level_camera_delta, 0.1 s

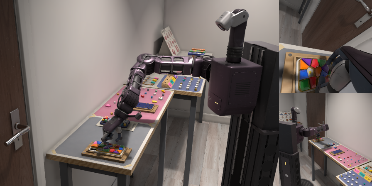R -99 632 1107, 1 100 0, -82 1 -57, 20, tips 14 17 90, 14 62 92, 5 36 62, -8 34 55, -18 33 50. Base. Camera 1500, 1 34 94, 100 -3 0

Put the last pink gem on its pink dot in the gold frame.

R495488534500511500500t500500500i500500500m500500500r500500500l500500499 B500500500
